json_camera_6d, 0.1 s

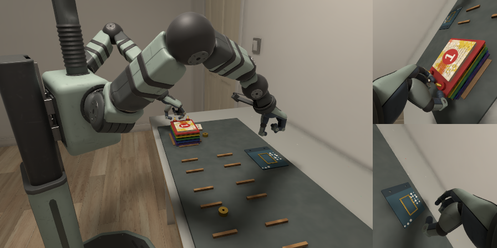R 273 35 766, 2 92 40, 90 -19 39, 20, tips 14 17 91, 14 62 92, 5 37 62, -8 34 55. L -50 -19 1057, 2 92 39, -100 5 -6, 15, tips 15 -19 91, 14 -59 92, 5 -36 61, -8 -34 54. Base. Camera 469, -2 -92 -39
{"right": {"position": [0.273, 0.035, 0.766], "rotation": [-0.438, -0.351, 0.827, 0.899, -0.195, 0.393], "gripper": 0.020, "thumb": [0.014, 0.017, 0.091], "index": [0.014, 0.062, 0.092], "middle": [0.005, 0.037, 0.062], "ring": [-0.008, 0.034, 0.055]}, "left": {"position": [-0.050, -0.019, 1.057], "rotation": [0.072, 0.388, -0.919, -0.997, 0.051, -0.057], "gripper": 0.015, "thumb": [0.015, -0.019, 0.091], "index": [0.014, -0.059, 0.092], "middle": [0.005, -0.036, 0.061], "ring": [-0.008, -0.034, 0.054]}, "base": [0.000, 0.000, 0.000]}

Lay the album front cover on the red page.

{"right": {"position": [0.279, 0.057, 0.799], "rotation": [-0.364, -0.366, 0.856, 0.931, -0.165, 0.326], "gripper": 0.030, "thumb": [0.012, 0.011, 0.091], "index": [0.013, 0.068, 0.092], "middle": [0.005, 0.037, 0.062], "ring": [-0.008, 0.034, 0.055]}, "left": {"position": [-0.054, -0.050, 1.072], "rotation": [0.129, 0.383, -0.914, -0.991, 0.067, -0.112], "gripper": 0.015, "thumb": [0.014, -0.020, 0.091], "index": [0.014, -0.059, 0.092], "middle": [0.005, -0.036, 0.062], "ring": [-0.008, -0.034, 0.055]}, "base": [0.000, 0.000, 0.000]}
